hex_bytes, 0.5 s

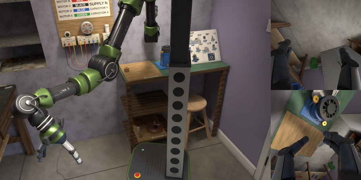R 125 535 1882, 26 95 -18, 78 -31 -55, 38, tips 0 -28 145, 12 28 147, -12 27 146. L -305 597 579, 0 100 0, 98 0 -19, 126, tips 0 75 145, 12 -74 147, -12 -74 147. Base. Camera 806, -2 49 87, 100 5 0

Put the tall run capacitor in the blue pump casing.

52076B7748098117B5B2D8008008008008008008008008007FB7FE804800800800000800800800800800800800800800800800800
